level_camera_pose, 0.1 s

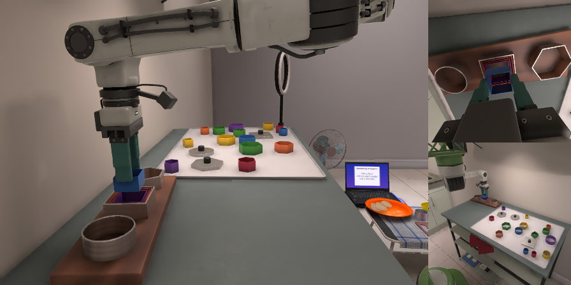R -168 185 540, 0 100 0, 0 0 100, 46. Base. Camera 289, -1 25 97, 100 3 0
R458546385500600500500500600046 B500500500

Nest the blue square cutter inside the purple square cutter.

R458547385500600500501500600040
